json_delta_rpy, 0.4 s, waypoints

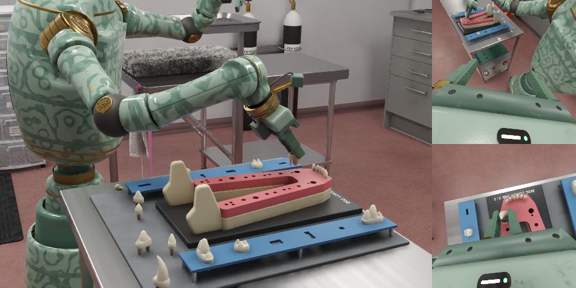R 620 -486 115, 54 25 -80, 44 -90 1, 18. L 433 133 342, -18 -82 -54, -96 26 -8, 110. Base. Camera 498 -1671 531, -4 95 -32, 100 4 1

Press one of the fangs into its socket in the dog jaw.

{"right": {"position": {"x": 1.7, "y": 0.0, "z": -2.5}, "rotation": {"roll": 0.0, "pitch": -0.1, "yaw": 0.0}, "grip": 0.00}, "left": {"position": {"x": -0.3, "y": -0.1, "z": 0.0}}, "base": {"forward": -0.1, "left": 0.0, "turn_left": 0.0}}
